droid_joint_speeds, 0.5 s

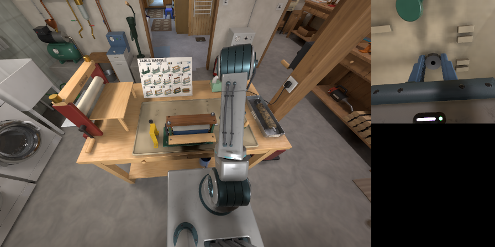R joints 3 42 -22 117 35 27 -142, 477 -157 24, 1 0 -100, -100 0 -1, 28. Torso joints 599. Base. Camera -3 145 741, 59 -4 -81, -7 -100 0

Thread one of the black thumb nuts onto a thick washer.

[-0.07, -0.12, -0.09, 0.01, -0.09, 0.11, 0.08, 1.00, 0.000, 0.000, 0.000, 0.000]
